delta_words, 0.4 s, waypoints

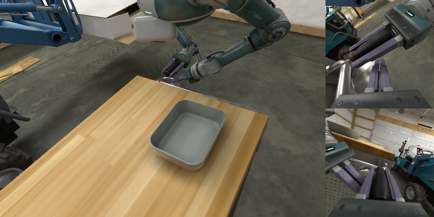R -45 496 738, -57 0 -82, -80 -23 55, 30. L -16 551 754, -67 58 47, 72 35 59, 4. Camera 1395, -9 69 72, 99 14 0

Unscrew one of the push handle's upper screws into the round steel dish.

R left 4 near 2 tipaway 31 tipleft 46 close 30 L left 1 up 1 near 1 tipaway 0 close 4
